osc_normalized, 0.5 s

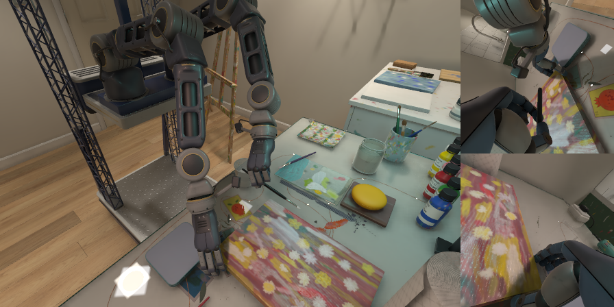R 841 -310 16, 18 17 -97, 66 -75 0, 57, tips 13 5 104, 18 72 105, 3 79 105, -10 79 102. L 836 -148 109, 31 1 -95, -30 95 -8, 0, tips 14 -29 90, 16 -43 91, 6 -38 53, -8 -36 47. Camera 1047 -514 519, -52 61 -60, 76 65 0

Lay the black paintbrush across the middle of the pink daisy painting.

[0.000, 0.000, 0.000, 0.000, 0.000, 0.000, -0.39, 0.000, 0.000, 0.000, 0.000, 0.000, 0.000, 0.000, 0.000, 0.000, 0.000, 0.000, 0.000, 0.510, -0.224, -0.333, 0.109, -0.448, -0.127, 0.99, 0.000, 0.000, 0.000, 0.000, 0.000, 0.000, 0.000, 0.000, 0.000, 0.000, 0.000, 0.000]
